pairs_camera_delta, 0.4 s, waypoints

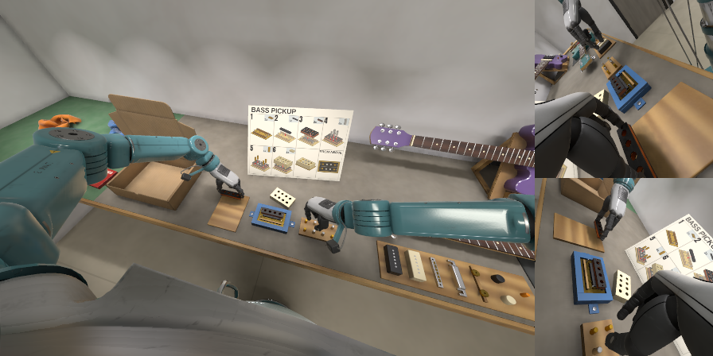R 144 139 562, 0 64 77, -49 -67 56, 12, tips 15 28 124, 16 65 125, 6 44 74. L -141 60 706, 0 64 77, -96 -20 17, 57, tips 15 5 125, 16 -91 126, 6 -44 66. Base. Head 16 50. Camera 1454, 0 -64 -77

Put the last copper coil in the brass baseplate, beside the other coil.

R: position x=+1 y=+0 z=+0 grip=+1 thumb thumb_x=+0 thumb_y=+0 thumb_z=+0 index index_x=-1 index_y=+0 index_z=+0 middle middle_x=+0 middle_y=+0 middle_z=+0 | L: position x=+73 y=+27 z=-40 rotation rx=-0.2 ry=+0.1 rz=+0.0 grip=-14 thumb thumb_x=+0 thumb_y=-15 thumb_z=+2 index index_x=+1 index_y=+15 index_z=+0 middle middle_x=+0 middle_y=-1 middle_z=-3 | base forward=+0 left=+0 turn_left=+0.0 | head pan=-0.1 tilt=+0.0
